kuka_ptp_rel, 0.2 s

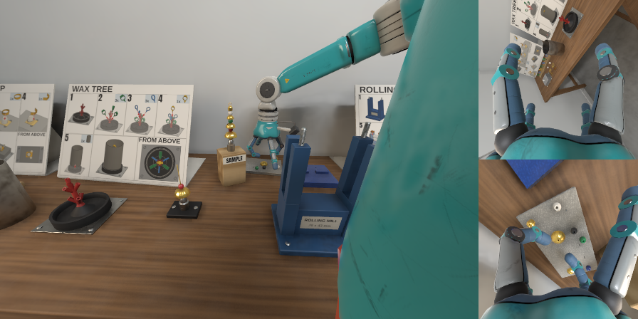R joints 37 89 -59 95 -91 64 149, 380 -541 41, 0 0 -100, 68 73 0, 33, tips 0 -23 111, 96 0 108, 0 24 111, -96 0 109. L joints 20 86 0 144 -98 51 -92, 387 241 323, 62 -54 -57, -78 -49 -38, 126, tips 0 73 123, 73 0 123, 0 -73 123, -73 0 123. Torso joints 442. Base. Head -53 26. Camera 132 -73 286, 55 -71 -44, -79 -61 0

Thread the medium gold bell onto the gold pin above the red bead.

R: PTP_REL {A1 -0.47, A2 -1.23, A3 -0.38, A4 -1.00, A5 -0.82, A6 -0.75, A7 0.65}
R: GRIP(32.6)
L: PTP_REL {A1 -0.08, A2 0.01, A3 0.07, A4 -0.01, A5 0.03, A6 -0.02, A7 -0.04}
